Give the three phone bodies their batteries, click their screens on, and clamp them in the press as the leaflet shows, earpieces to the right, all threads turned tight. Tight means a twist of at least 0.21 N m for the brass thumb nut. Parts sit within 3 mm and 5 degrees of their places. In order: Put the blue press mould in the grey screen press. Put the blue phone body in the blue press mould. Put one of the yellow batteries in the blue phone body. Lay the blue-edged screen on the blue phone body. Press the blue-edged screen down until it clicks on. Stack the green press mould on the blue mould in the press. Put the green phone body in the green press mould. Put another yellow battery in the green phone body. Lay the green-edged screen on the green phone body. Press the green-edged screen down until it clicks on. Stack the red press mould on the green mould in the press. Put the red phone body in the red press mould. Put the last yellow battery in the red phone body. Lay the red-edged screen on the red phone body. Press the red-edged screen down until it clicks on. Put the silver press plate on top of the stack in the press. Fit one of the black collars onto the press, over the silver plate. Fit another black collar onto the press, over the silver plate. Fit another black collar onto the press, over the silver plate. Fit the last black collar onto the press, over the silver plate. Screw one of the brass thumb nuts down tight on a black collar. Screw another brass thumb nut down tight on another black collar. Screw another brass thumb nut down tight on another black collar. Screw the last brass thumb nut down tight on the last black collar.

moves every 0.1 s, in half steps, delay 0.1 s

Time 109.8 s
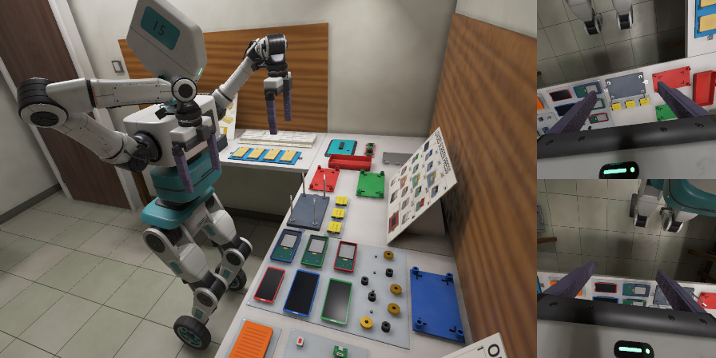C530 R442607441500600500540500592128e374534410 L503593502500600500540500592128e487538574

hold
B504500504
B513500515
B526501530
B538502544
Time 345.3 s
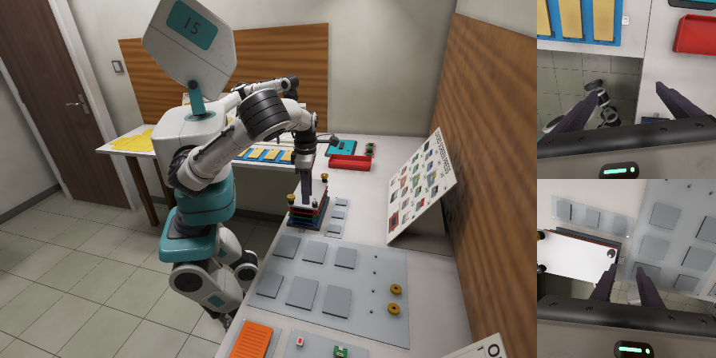C530 R521641452500600500478500402042e495547387 L516637566500600500599500487122e458588611

R562534423498462500500e503564445
R562534425499462498500e499558452
R562536423499464498500
R562534423498464500500
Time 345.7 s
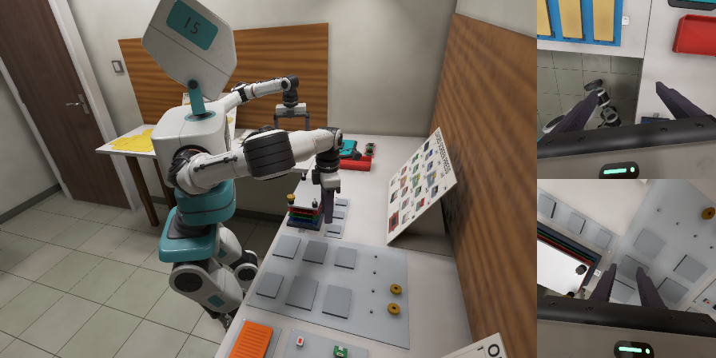C530 R535649436500600501506501400042e495561375 L516637566500600500599500487122e458588611

R562534425500462500500e498548473
R562534425500462498500e499548477
R560534422499464498500
R562532425499464498500
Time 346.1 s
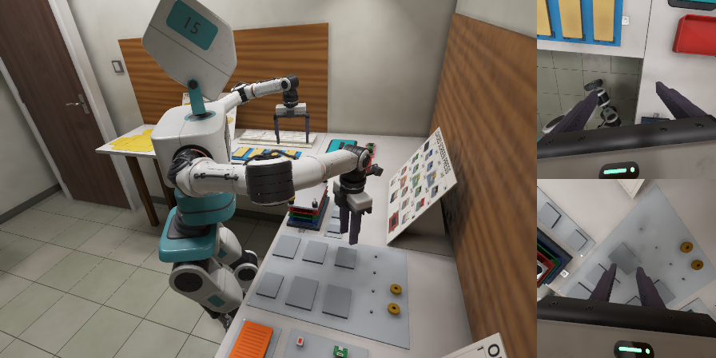C530 R549656419499600501533501406042e495571369 L516637566500600500599500487122e458588611

R562534425500462498500
R562534423500462500500
R562532425498464500500
R558530432499466498500
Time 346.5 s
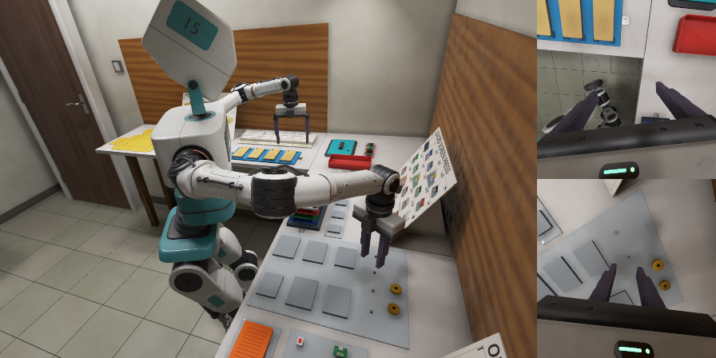C530 R560663404499600501555501416042e497578369 L516637566500600500599500487122e458588611

R546526446499472498500
R532518461499480498500
R519508482500488498500
hold
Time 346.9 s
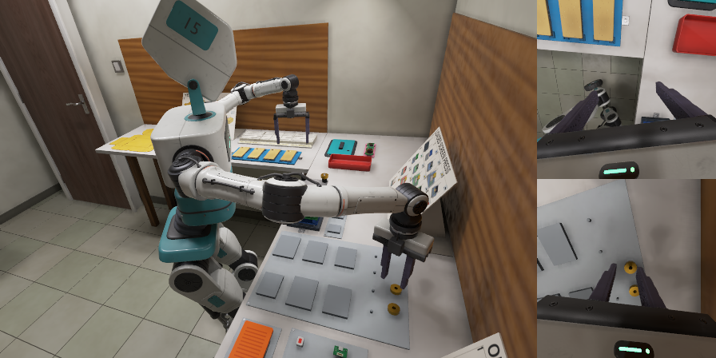C530 R572669389499600500573501432042e501584373 L516637566500600500599500487122e458588611

R502498500
hold
R500500500498498500500
R500502500498482500500
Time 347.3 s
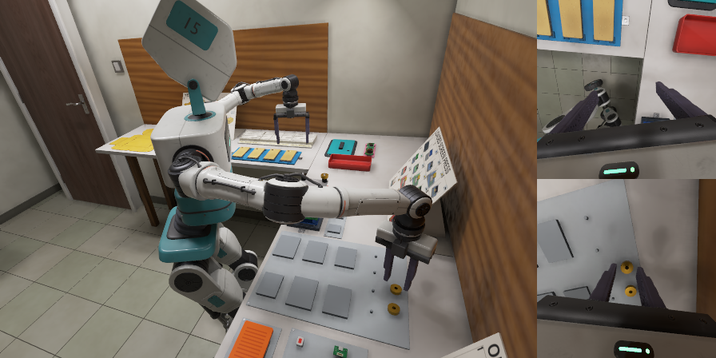C530 R573669388500600500575501434042e502584373 L516637566500600500599500487122e458588611

R500502500500462500500
R500502498500444500500
R500502498500432500500e498498500
R500504500500434500500
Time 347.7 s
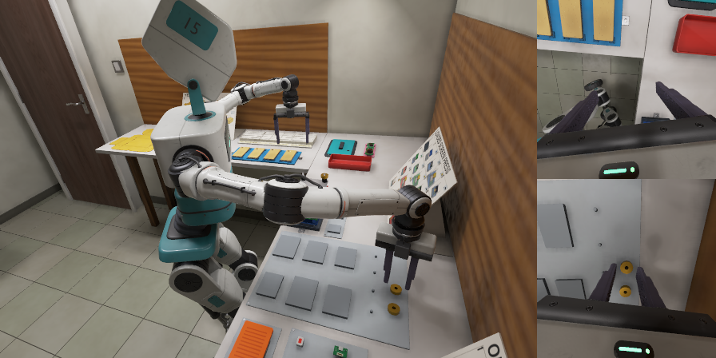C530 R573670388500600500589500455042e501585373 L516637566500600500599500487122e458588611

R500504500500444500500
R500516498500460500500
R500526498500476500500
R500532500500490500500
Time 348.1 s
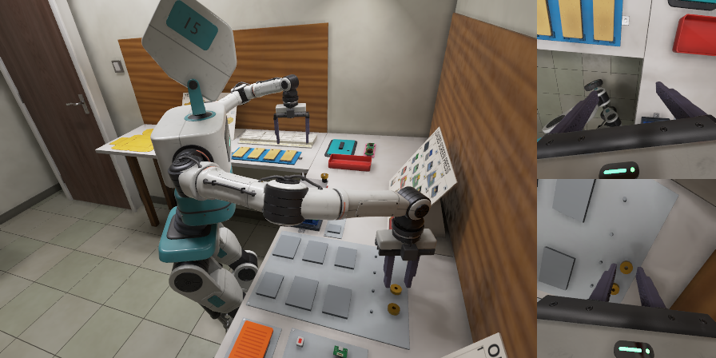C530 R573672388500600500600500496042e502585373 L516637566500600500599500487122e458588611

R500530500
R500520500
hold
hold
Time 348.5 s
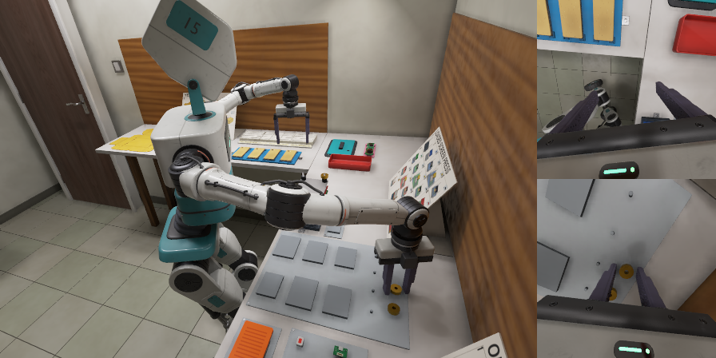C530 R573677388500600500600500500042e502588374 L516637566500600500599500487122e458588611

hold
R500500500500500500473
hold
hold
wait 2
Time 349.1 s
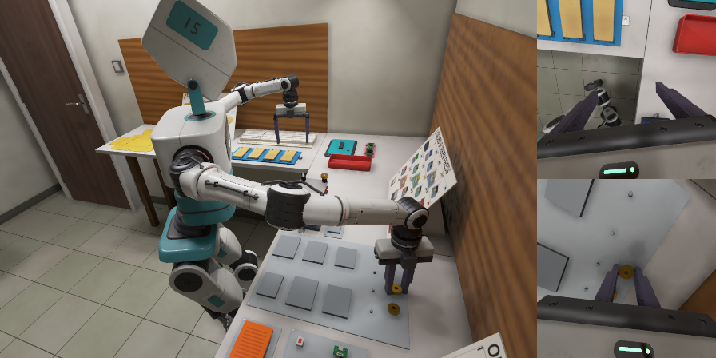C530 R573677388500600500600500500029e502588374 L516637566500600500599500487122e458588611

hold
R500486502500498500500
R497460503500496500500
R490448516500486500500
